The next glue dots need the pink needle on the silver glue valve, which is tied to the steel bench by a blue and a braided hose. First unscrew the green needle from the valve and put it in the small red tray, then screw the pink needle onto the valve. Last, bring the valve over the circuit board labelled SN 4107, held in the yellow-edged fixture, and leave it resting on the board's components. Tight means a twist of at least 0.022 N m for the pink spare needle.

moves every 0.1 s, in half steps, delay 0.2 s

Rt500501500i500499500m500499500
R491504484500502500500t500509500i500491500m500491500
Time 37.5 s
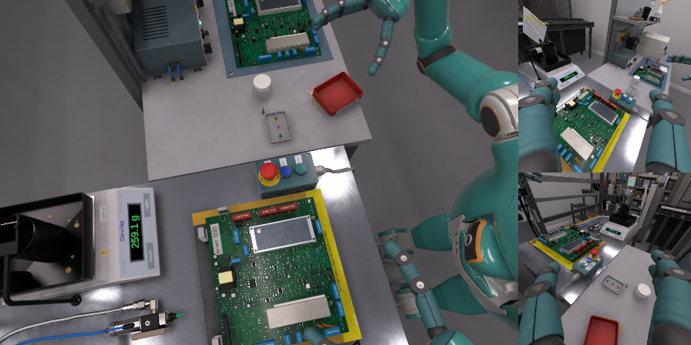C569 R534621365431531434428486568126t500425646i512574647m488574647e608670395 L523603248435532569570490571126t500575645i512426647m488426647e570639157

R477510461501504497500t500512500i500488500m500488500
R461516441501506496500t500511500i500489500m500489500
R453522427500510494500t500508499i500490499m500490499
R450524420500510494500t500507500i500496500m500496500
R449522418501510496500t500506500i500496500m500496500
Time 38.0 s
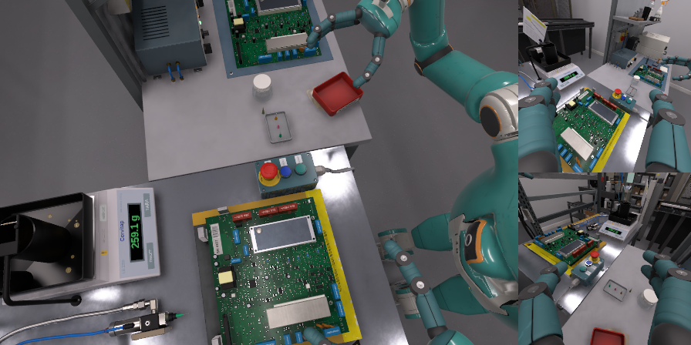C569 R528624355430534437431488571106t500437646i512561647m488561647e607670395 L523603248435532569570490571126t500575645i512426647m488426647e570639157

R449522418501510496500t500498500i500497500m500497500
R449524418500510494500t500508502i500488501m500488501
R447524418500510494500t500502500i500498500m500498500
R447522417500510494500t500510500i500493500m500494500
R449522416500510494500t500498498i500504499m500504499
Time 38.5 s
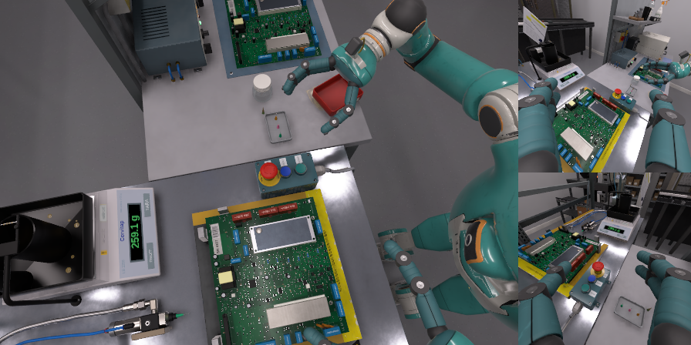C569 R513631333426539445438491578089t500444647i512551647m488551647e597665396 L523603248434532569570490571126t500575645i512426647m488426647e570639157

R449524418500510494500t500497499
R447524417500510494500
R447524417500510494500e401472463
R447524417500510494500e399490445
R447522417500510494500e403504429
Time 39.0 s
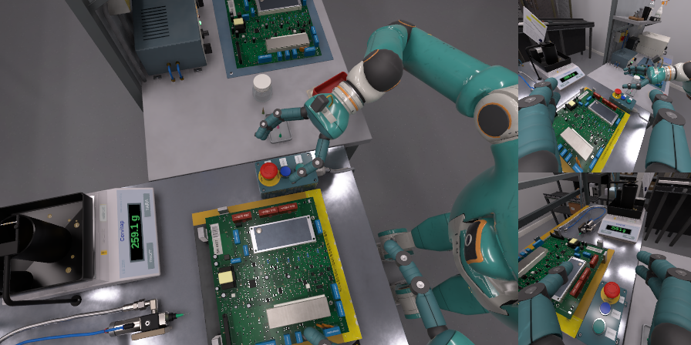C569 R498637310423544453445494583092t500444646i512554646m488554646e576653395 L523603248434532568570490571126t500575645i512426647m488426647e570639157

R445522417500510494500e409512417
R447524417500510494500e417518410
R447524417502510493500e426518405
R447522417502510493500
R449522416501510496500
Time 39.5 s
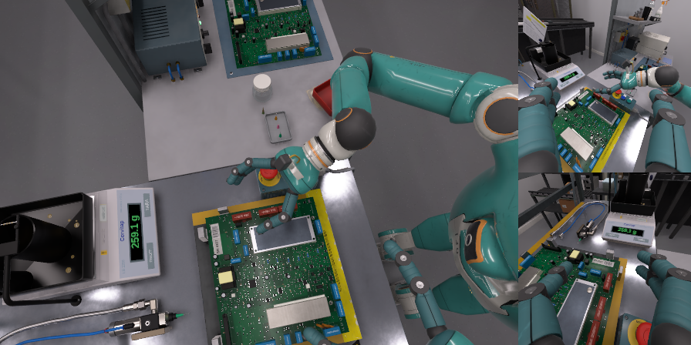C569 R484644288422549461454497588092t500444646i512554646m488554646e551654375 L522603248435532569570490571126t500575645i512426647m488426647e570639157

R449524416501510496500
R447524417500510494500
R445522417500510494500
R447524417502510493500
R449526416502510493500e472476410
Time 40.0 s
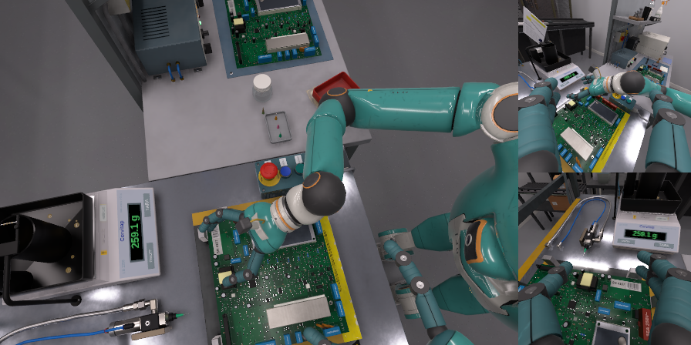C569 R469651266422554469462498593092t500444646i512554646m488554646e536656348 L523603248434532568570490571126t500575645i512426647m488426647e570639157

R449526416500510494500e472454421
R447526418500510494500e475436424
R452522425500508494500e482434426
R459520436501508496500e489442430
R472514459501506496500e496462449
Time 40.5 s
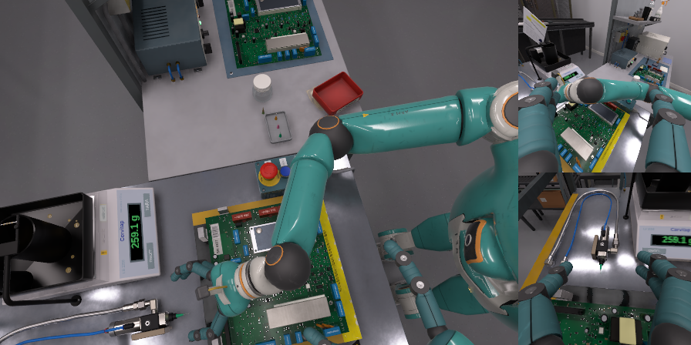C569 R454658243422559477471499596092t500444646i512554646m488554646e529646324 L523603248434532569570490571126t500575645i512426647m488426647e570639157

R487504485499502498500e499484479
R497502499
hold
hold
hold
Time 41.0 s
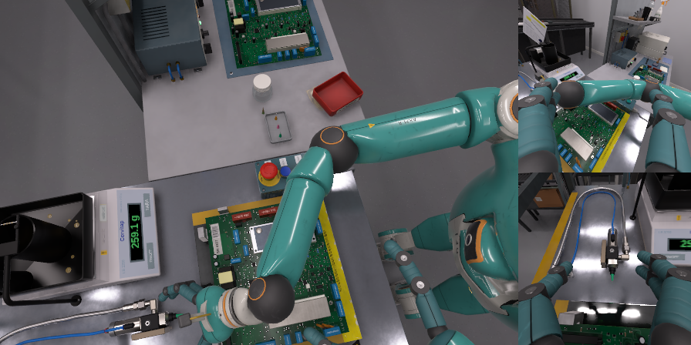C569 R450660236423560480475500597092t500444646i512554646m488554646e527637313 L523603248435532569570490571126t500575645i512426647m488426647e570639157

R480516504
R461536509499502498500
R448552509
R442556509e504504473
R445552506500500500500e505494465
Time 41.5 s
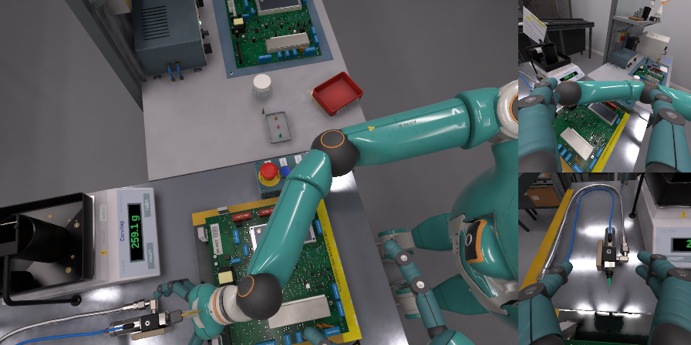C569 R444665238423561481476500597092t500444646i512554646m488554646e528638312 L523603248435532569570490571126t500575645i512426647m488426647e570639157

R449542500500502500500e509492453
R460530494e513494445
R468524492
R471516489
R478518492
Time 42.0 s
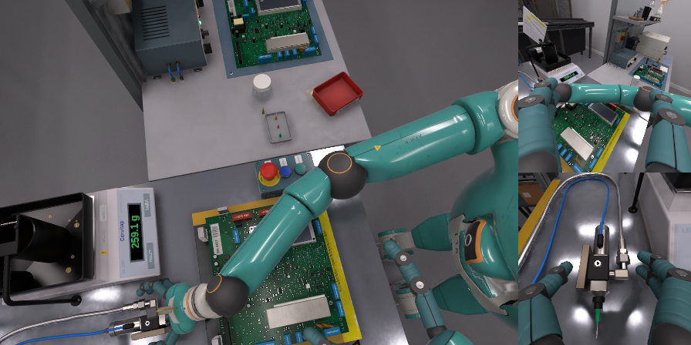C569 R431677238423561481477500597092t500444646i512554646m488554646e530638301 L523603248435532569570490571126t500575645i512426647m488426647e570639157

R489508497
hold
hold
hold
Rt500507500i500495500m500495500
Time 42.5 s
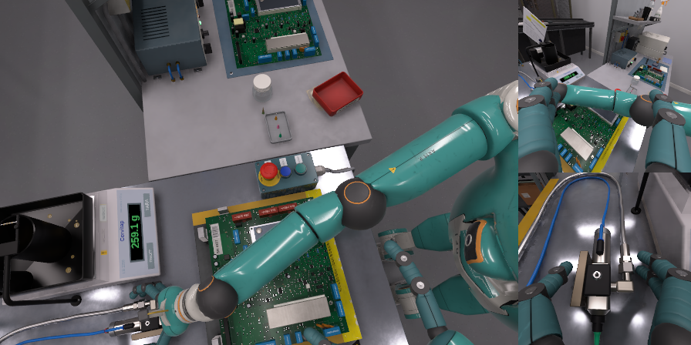C569 R427680237423561481476501597092t500444646i512554646m488554646e536635286 L523603248435532569570490571126t500575645i512426647m488426647e570639157

hold
Ri500494500m500494500
Rt500502500i500494500m500494500
Ri500494500m500494500
Rt500501500i500495500m500495500
Rt500503500i500495500m500499500
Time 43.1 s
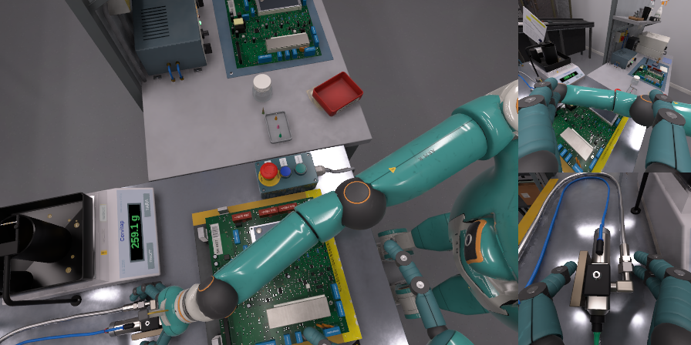C569 R427680237423561481477500597080t500451646i512548646m488548646e536635286 L523603248435532569570490571126t500575645i512426647m488426647e570639157

Rt500504500i500495500
Rt500504500i500495500
Rt500504500i500499500
Rt500503500
Rt500505500
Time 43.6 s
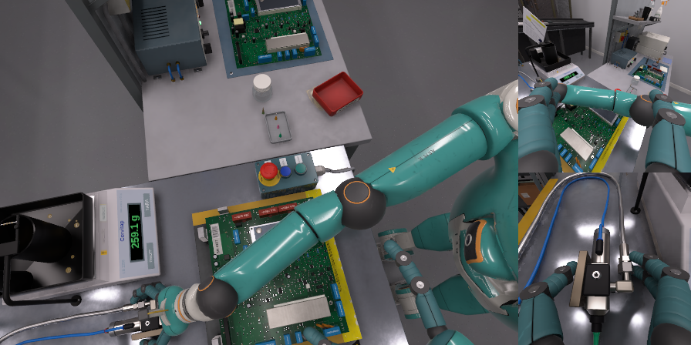C569 R427680237423561481477500597073t500454646i512542646m488546646e536635286 L523603248435532569570490571126t500575645i512426647m488426647e570639157

Rt500501500m500499500
Rt500511499i500490500m500490500
Rt500523496i500480498m500480499
Rt500532492i500474495m500474496
hold
Rt500533491i500473494m500473495
Ri500474495
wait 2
R504480501 L500504500496500501500t500492500i500509500m500509500
R509458503 L499508498492502503500t500488500i500512500m500512500
